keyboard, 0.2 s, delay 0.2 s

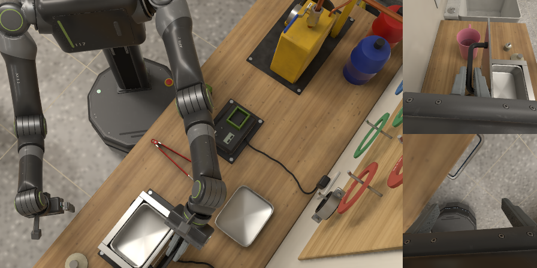R -491 1409 190, 0 100 0, -99 0 -14, 110. L -70 1112 45, -43 64 -64, -80 7 60, 12. Camera 1418, 0 95 31, 100 0 0

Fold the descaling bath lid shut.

L> x5
